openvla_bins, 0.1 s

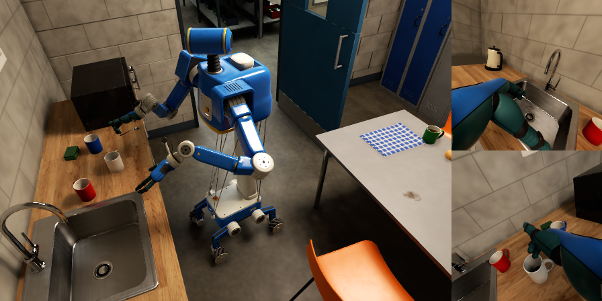R -533 -81 1528, -20 93 -32, -91 -5 41, 0, tips 64 96 80, 22 67 97, 5 70 103. L -342 122 1271, -74 36 57, 24 -65 72, 96, tips 15 12 123, 21 -106 124, 4 -106 125. Base. Camera 2034, -7 -75 -65

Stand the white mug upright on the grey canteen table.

117 132 141 134 126 130 0 128 128 128 128 128 128 128 128 128 128 128 128 128 128 128 255 128 128 128 128 128 128 128 128 128 128 128 128
